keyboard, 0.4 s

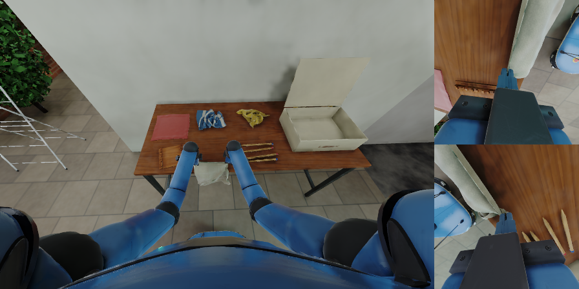R 82 822 478, -2 98 21, 30 -20 93, 2. L -134 821 468, 0 98 21, 4 21 -98, 2. Base. Camera 874, 0 80 60, 100 0 0

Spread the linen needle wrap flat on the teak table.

R> a1 f8 w12 x2 L> a1 f8 w13 x1
